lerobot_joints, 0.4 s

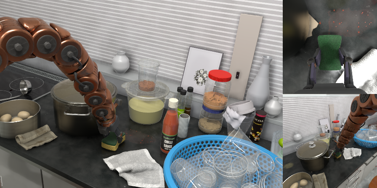R joints -30 14 4 26 30 5 119, 562 335 37, 23 35 -91, 84 -54 0, 48. Torso joints 582. Camera 452 -641 725, 19 87 -45, 98 -19 6
{"j1.pos": -30.5, "j2.pos": 14.3, "j3.pos": 4.1, "j4.pos": 25.7, "j5.pos": 29.9, "j6.pos": 4.9, "j7.pos": 119.0, "grip.pos": 50, "t1.pos": 582.0}

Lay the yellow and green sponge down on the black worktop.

{"j1.pos": -31.0, "j2.pos": 14.7, "j3.pos": 4.7, "j4.pos": 25.7, "j5.pos": 29.8, "j6.pos": 4.5, "j7.pos": 118.2, "grip.pos": 48, "t1.pos": 582.0}
